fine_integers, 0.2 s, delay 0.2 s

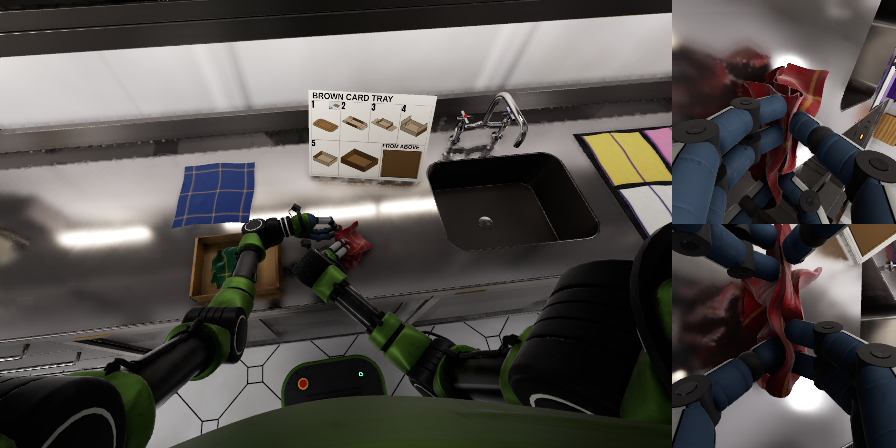R 476 -82 75, 59 -59 -56, 16 -59 79, 0, tips 0 -7 143, 12 9 146, -12 8 145. L 543 -65 76, 7 -79 -61, 16 -60 79, 0, tips 0 11 147, 12 -7 147, -12 -6 149. Base. Camera 99 -9 928, 48 -7 -88, -15 -99 0
47642,-8174,7515,21682,5232,6261,0,0,-702,14341,1151,902,14597,-1152,784,14514,54272,-6491,7605,22169,2169,-84,44,0,1117,14712,1151,-661,14719,-1152,-613,14865,0,0,0

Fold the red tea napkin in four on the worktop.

46722,-4937,5699,21575,5154,6137,0,0,-140,14117,1151,191,14287,-1152,274,14305,53461,-3324,5726,22055,1948,-201,0,0,-506,14016,1151,385,14260,-1151,802,14250,5,-12,-2
